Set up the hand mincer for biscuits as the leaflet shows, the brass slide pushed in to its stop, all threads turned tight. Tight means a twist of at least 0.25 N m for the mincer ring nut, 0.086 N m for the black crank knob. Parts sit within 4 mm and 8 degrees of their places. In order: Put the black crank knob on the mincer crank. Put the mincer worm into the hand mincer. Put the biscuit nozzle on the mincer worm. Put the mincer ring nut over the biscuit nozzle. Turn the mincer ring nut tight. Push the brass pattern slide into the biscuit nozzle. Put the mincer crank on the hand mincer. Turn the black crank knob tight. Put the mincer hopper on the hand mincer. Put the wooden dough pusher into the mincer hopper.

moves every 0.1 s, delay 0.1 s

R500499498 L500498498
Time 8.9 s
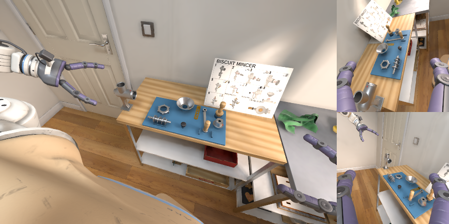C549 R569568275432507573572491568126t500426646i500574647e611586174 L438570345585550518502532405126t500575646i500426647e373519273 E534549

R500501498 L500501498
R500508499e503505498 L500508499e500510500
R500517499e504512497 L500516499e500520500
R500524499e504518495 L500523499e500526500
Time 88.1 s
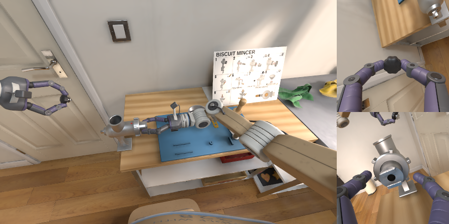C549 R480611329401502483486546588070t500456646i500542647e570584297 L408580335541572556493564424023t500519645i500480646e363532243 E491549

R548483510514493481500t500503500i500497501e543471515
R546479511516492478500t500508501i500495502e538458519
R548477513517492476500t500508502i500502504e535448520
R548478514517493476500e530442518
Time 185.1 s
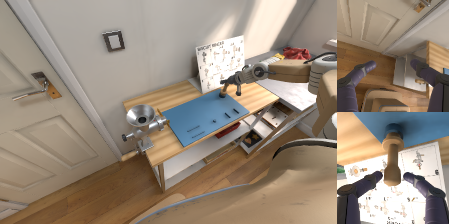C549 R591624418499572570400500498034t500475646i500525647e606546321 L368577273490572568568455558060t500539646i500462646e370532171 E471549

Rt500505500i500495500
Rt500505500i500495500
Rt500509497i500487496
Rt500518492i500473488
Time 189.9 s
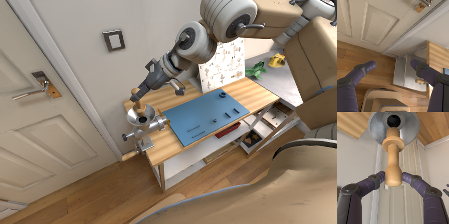C549 R475571332432571518472498404022t500481645i500520646e574520335 L368577273490572568568455558060t500539646i500462646e371532171 E471549

hold
hold
hold
hold
hold
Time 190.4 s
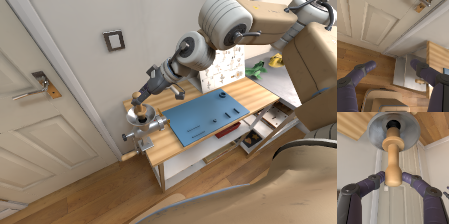C549 R475574332432571518472498404022t500481645i500520646e574523335 L368577273490572568568455558060t500539646i500462646e370532171 E471549

R503498500
hold
hold
R502499500
hold
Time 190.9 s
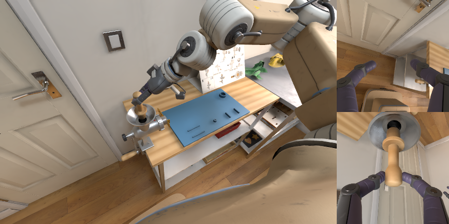C549 R476573332432571518472498404022t500481645i500520646e575523335 L368577273490572568568455558060t500539646i500462646e370532171 E471549

hold
R501501499
R501503499
R501504499499500499500
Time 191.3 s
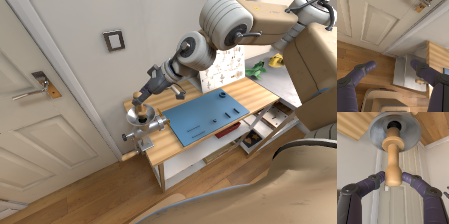C549 R476574332432571518472498404022t500481645i500520646e575523335 L368577273490572568568455558060t500539646i500462646e370532171 E471549

R501504499
R501505499
R501505500
R502505500
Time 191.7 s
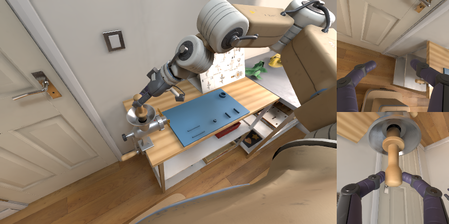C549 R476577332433572518472498404022t500481645i500520646e574525335 L368577273490572568568455558060t500539646i500462646e370532171 E471549

R502504499
R502505499
R501505499
R501505500
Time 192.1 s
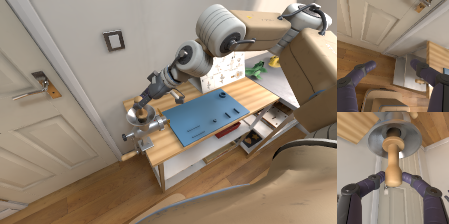C549 R476579332433572518472497404022t500481645i500520646e574526336 L368577273490572568568455558060t500539646i500462646e370532171 E471549

R501504499
R502504499
R502504499
R502504499
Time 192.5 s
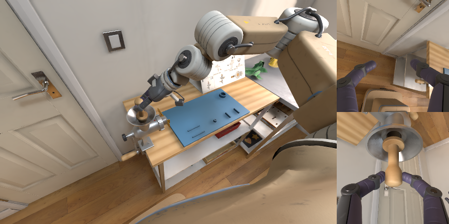C549 R476582332433572518472498404022t500481645i500520646e574528336 L368577273490572568568455558060t500539646i500462646e370532171 E471549

R501504499
R501504499
R501505500
R502505500
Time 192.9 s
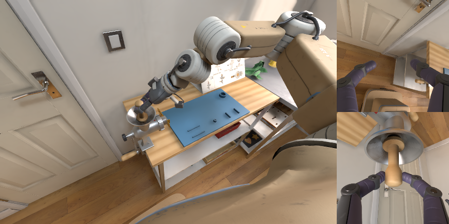C549 R476584332433572518472497404022t500481645i500520646e574530336 L368577273490572568568455558060t500539646i500462646e370532171 E471549

R502504500
R501504499
R501504499
R501503499
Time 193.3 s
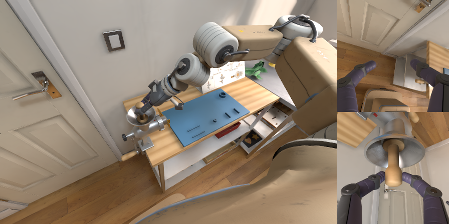C549 R476586332433572518472498404022t500481645i500520646e574531336 L368577273490572568568455558060t500539646i500462646e370532171 E471549

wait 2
Rt500515494i500476491
Rt500503499i500496499
Rt500498500i500501500
Rt500497500i500503500
Rt500492500i500507500
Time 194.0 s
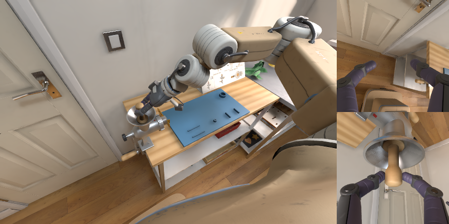C549 R476587332433572518472497404026t500479646i500522647e574532336 L368577273490572568568455558060t500539646i500462646e370532171 E471549

Rt500491500i500508500
Rt500493500i500505500
Rt500497500
R505495498
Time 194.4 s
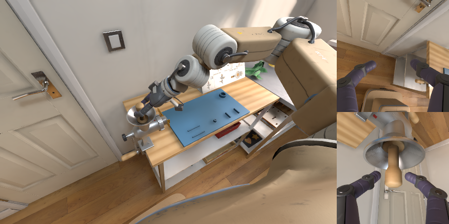C549 R476587332433572518472497404042t500470646i500529647e574532336 L368577273490572568568455558060t500539646i500462646e370532171 E471549

R511485497
R519479496500500501500t500490500i500510500
R528481497499500502500t500486500i500514500
R536491500499499503500
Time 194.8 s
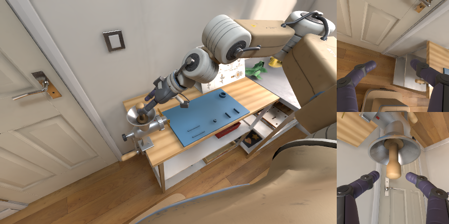C549 R481581331432571518472497404051t500465646i500533647e579529335 L368577273490572568568455558060t500539646i500462646e371532171 E471549

R542506506499499503500
R543516508
R536515507500500498500
R524507504501501496500
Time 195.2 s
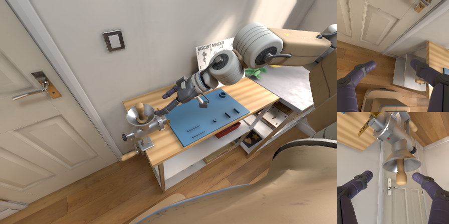C549 R497584334430570517473495404069t500456646i500543647e598534327 L368577273490572568568455558060t500539646i500462646e370532171 E471549

R510502501
hold
R501499499
hold
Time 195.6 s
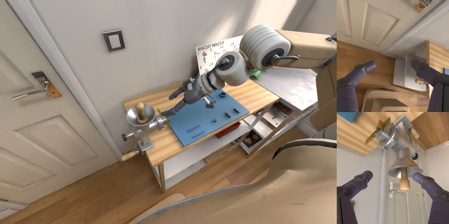C549 R501586334433572518472497404070t500456646i500543647e603534325 L368577273490572568568455558060t500539646i500462646e370532171 E471549

hold
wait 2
R500499499
hold
R500499499
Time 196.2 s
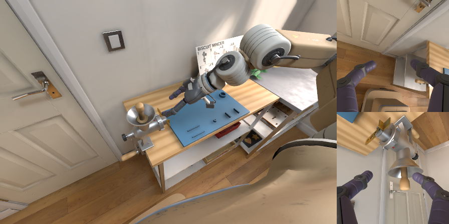C549 R501586334433572518472497404070t500456646i500543647e602534325 L368577273490572568568455558060t500539646i500462646e370532171 E471549

hold
hold
hold
hold
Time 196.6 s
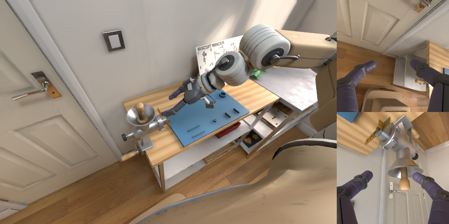C549 R501586334433572518472497404070t500456646i500543647e602534325 L368577273490572568568455558060t500539646i500462646e370532171 E471549

hold
hold
R501499499
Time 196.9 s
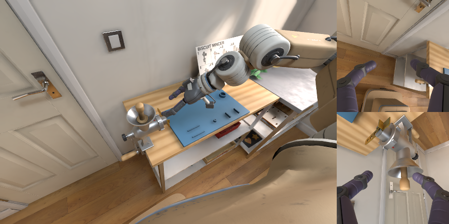C549 R501586334433572518472497404070t500456646i500543647e602534325 L368577273490572568568455558060t500539646i500462646e370532171 E471549

done
